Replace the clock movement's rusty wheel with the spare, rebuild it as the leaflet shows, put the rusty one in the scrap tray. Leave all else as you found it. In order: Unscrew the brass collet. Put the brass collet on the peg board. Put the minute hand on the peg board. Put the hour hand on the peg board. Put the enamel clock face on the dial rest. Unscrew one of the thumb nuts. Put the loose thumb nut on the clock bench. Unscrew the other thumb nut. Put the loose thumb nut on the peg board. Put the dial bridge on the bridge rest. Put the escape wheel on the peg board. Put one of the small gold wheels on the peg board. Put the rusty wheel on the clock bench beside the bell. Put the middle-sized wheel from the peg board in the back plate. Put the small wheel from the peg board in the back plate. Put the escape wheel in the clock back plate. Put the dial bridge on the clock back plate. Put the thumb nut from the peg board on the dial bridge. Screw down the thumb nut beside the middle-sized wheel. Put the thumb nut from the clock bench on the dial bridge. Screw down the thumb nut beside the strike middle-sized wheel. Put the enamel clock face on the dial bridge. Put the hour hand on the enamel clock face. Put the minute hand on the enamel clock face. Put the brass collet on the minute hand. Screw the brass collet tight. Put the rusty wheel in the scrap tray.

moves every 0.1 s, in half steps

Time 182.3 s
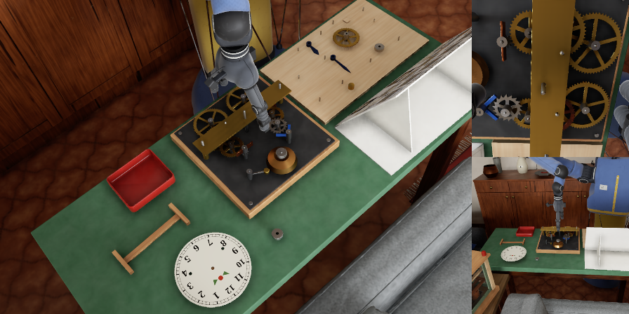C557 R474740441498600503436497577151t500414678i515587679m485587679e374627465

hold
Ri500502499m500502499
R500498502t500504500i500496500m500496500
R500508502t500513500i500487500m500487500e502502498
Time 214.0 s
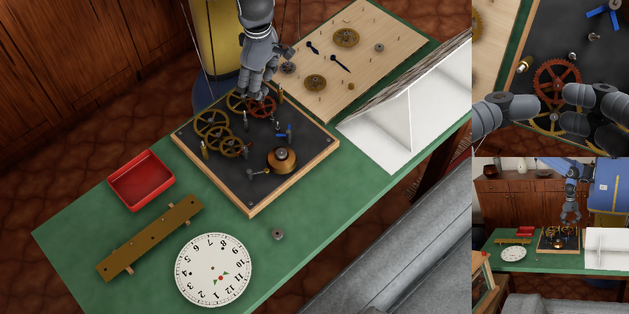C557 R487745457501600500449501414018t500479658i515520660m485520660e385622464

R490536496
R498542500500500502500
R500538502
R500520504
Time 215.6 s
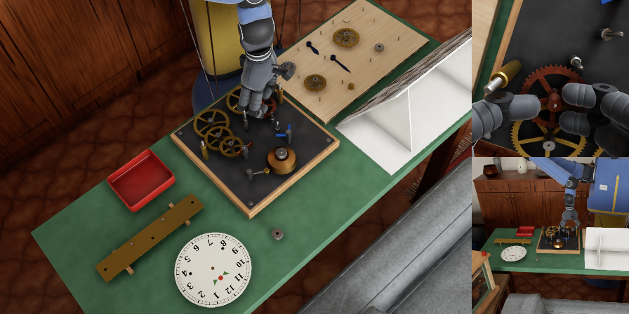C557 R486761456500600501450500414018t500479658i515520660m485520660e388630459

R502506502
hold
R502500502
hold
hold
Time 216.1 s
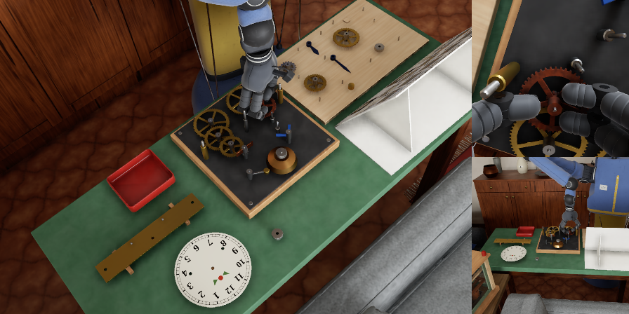C557 R486762456500600501450500414018t500479658i515520660m485520660e388631458

hold
R500498504t500506500i500495500m500495500
hold
Ri500495500m500495500
Rt500503500i500495500m500495500
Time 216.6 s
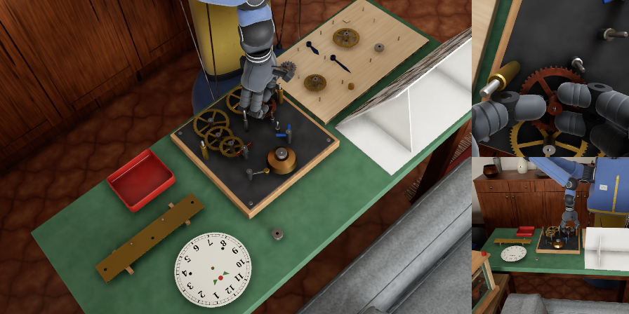C557 R486762456500600500450500414009t500484658i515516660m485515660e388631458

Rt500503500i500495500m500495500
Ri500495500m500495500
Rt500503500i500495500m500495500
Rt500499500i500495500m500500499
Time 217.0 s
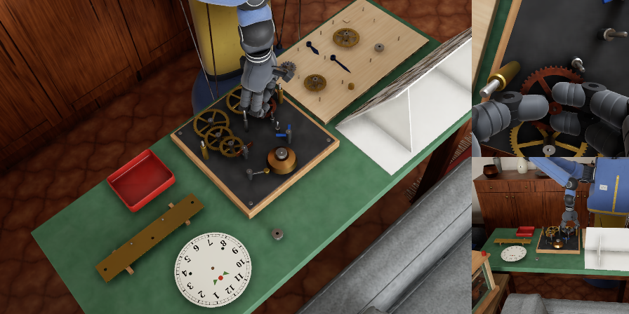C557 R486762456500600501450500414001t500487659i515510660m485510661e388631458

Rt500500499i500499499m500499499
hold
Rt500502499i500500499m500497499
hold
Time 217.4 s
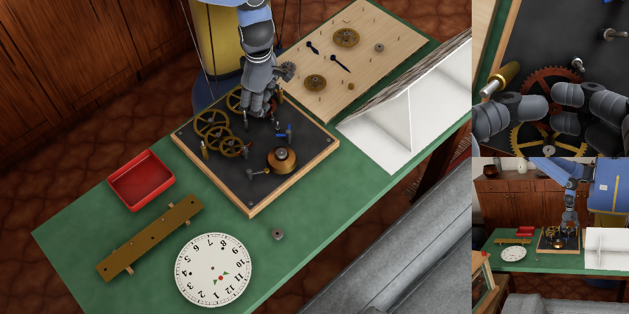C557 R486762456500600501450500414001t500487658i515510660m485510660e388631458

hold
hold
hold
hold
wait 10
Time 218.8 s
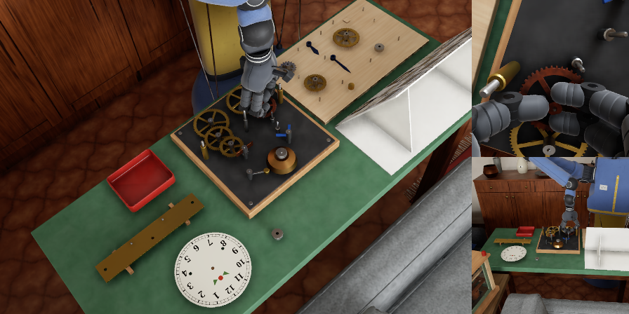C557 R486762456500600501450500414000t500487658i515510660m485510660e388631458

R502486502t500502499
R502476502
R502474502
R502474502
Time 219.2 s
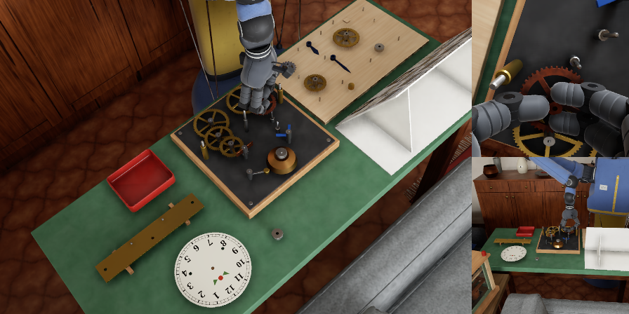C557 R486758456500600500450500414000t500487658i515510660m485510660e387629459

R500472502
R500470502e494484510
R502462502
R504454498
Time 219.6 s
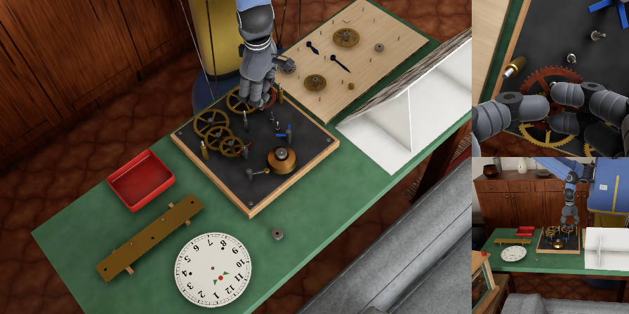C557 R486751456500600500450500414000t500487658i515510660m485510660e386625462

R509466484
R515484469
R524494445
R533498427e537504488
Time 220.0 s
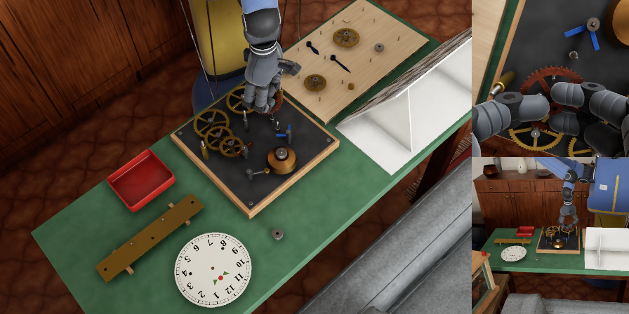C557 R489748449500600501450501414000t500487658i515510660m485510660e388624462

R538498416e545504486
R540496412e549506484
R540496410e553508484
R542498410
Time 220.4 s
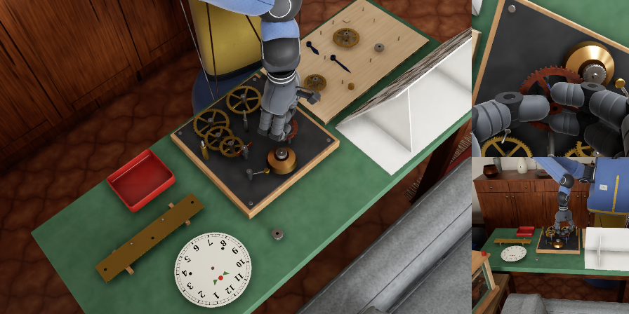C557 R498748429500600502450501414000t500487658i515510660m485510660e400625459

R542502408
R540504410
R538514416
R535520423
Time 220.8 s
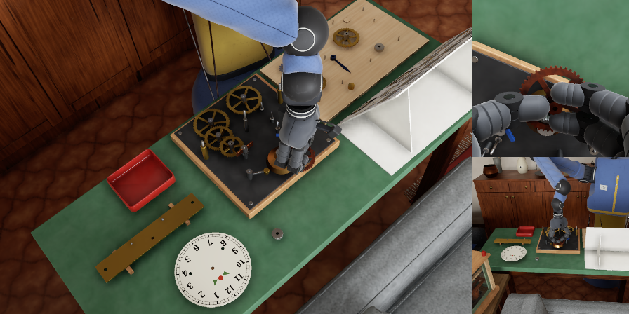C557 R507751406500600502450502414000t500487658i515510660m485509660e414629455

R529518435
R522510449
R515520469
R509538486e519526489
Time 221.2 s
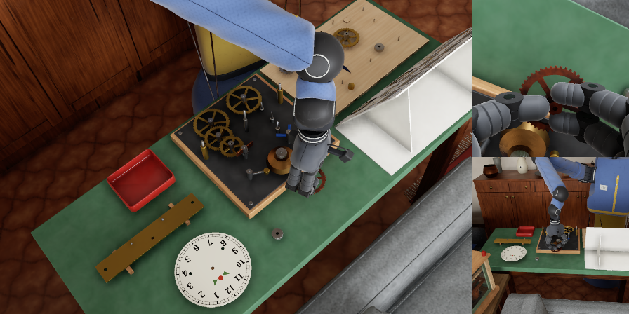C557 R512756396500600502450501414000t500487658i515510660m485509660e423633452

R504560496
R502568500
R500558502
R500540504
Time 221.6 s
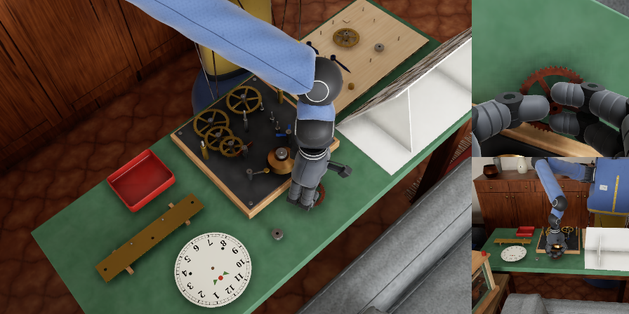C557 R512770395500600501450501414000t500487658i515510660m485509660e425641449

R502520504
R502508504
hold
hold
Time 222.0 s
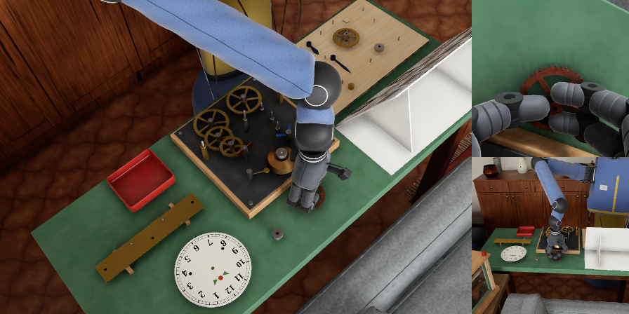C557 R512772396500600501450501414000t500487658i515510660m485509660e425643448

R500498502
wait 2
Rt500501500
Rt500499500i500502500m500501500
Rt500495500i500506500m500506500
Rt500492501i500510500m500510500
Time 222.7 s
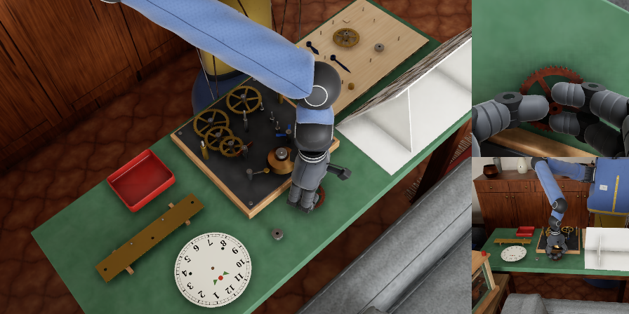C557 R512772395500600501450501414002t500486658i515511660m485510660e425643448

Rm500510501
Rm500506500
Rt500498500
hold
hold
